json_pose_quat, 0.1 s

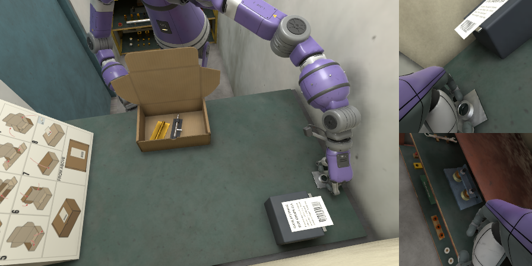R 310 -102 575, 0 -33 -94, 50 82 -28, 16, tips 17 25 106, 17 69 108, 6 44 74, -10 40 66. L 430 725 864, -4 6 -100, -89 -46 1, 24, tips 16 -19 106, 17 -73 106, 6 -43 74, -10 -40 66. Base. Camera 791 442 1557, -49 -20 -85, -34 94 -3
{"right": {"position": [0.310, -0.102, 0.575], "rotation": [0.045, 0.254, 0.953, -0.161], "gripper": 0.016, "thumb": [0.017, 0.025, 0.106], "index": [0.017, 0.069, 0.108], "middle": [0.006, 0.044, 0.074], "ring": [-0.010, 0.040, 0.066]}, "left": {"position": [0.430, 0.725, 0.864], "rotation": [0.015, -0.853, 0.520, 0.031], "gripper": 0.024, "thumb": [0.016, -0.019, 0.106], "index": [0.017, -0.073, 0.106], "middle": [0.006, -0.043, 0.074], "ring": [-0.010, -0.040, 0.066]}, "base": [0.000, 0.000, 0.000]}

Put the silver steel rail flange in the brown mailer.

{"right": {"position": [0.310, -0.101, 0.575], "rotation": [0.046, 0.254, 0.953, -0.161], "thumb": [0.017, 0.026, 0.106], "index": [0.016, 0.069, 0.108]}, "left": {"position": [0.429, 0.724, 0.860], "rotation": [0.012, -0.853, 0.521, 0.033], "gripper": 0.020, "thumb": [0.017, -0.023, 0.106], "index": [0.017, -0.069, 0.107], "middle": [0.006, -0.044, 0.073]}}
